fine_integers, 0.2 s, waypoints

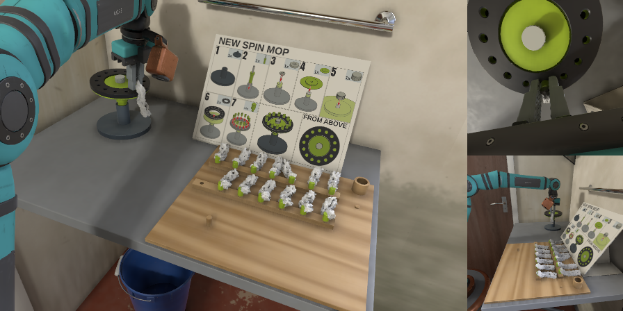R 839 173 156, 4 12 -99, 95 -32 0, 13. Camera 53 -305 545, 80 20 -56, 28 -96 7
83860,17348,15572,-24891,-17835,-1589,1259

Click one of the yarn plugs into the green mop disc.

84089,17370,15042,-25059,-17952,-1189,20
